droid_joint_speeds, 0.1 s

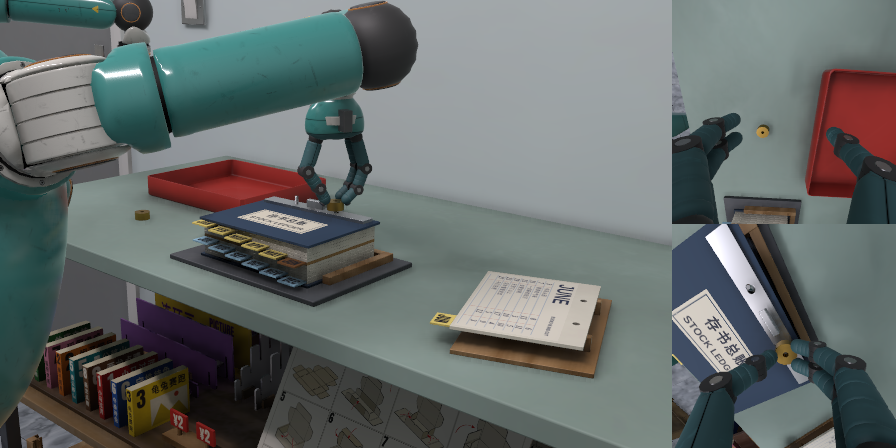R joints 114 60 -81 91 -79 88 -101, 546 -165 104, 0 0 -100, 92 -40 0, 14, tips 0 -16 145, 12 15 146, -12 15 146. L joints 121 79 -93 95 -73 85 41, 528 299 124, -1 1 -100, 100 2 -1, 94, tips 0 56 146, 12 -55 147, -12 -55 147. Torso joints 415. Base. Camera -365 -964 406, 72 63 -28, 66 -75 1

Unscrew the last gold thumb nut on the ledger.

[-0.09, -0.01, 0.14, -0.04, -0.01, 0.09, -2.24, 1.00, 0.000, 0.000, 0.000, 0.000, 0.000, 0.000, 0.000, 0.000, 0.000, 0.00, 0.00, 0.00, 0.00, 0.00, 0.00, 0.00, 0.25, 0.000, 0.000, 0.000, 0.000, 0.000, 0.000, 0.000, 0.000, 0.000, 0.000, 0.000, 0.000, 0.00]
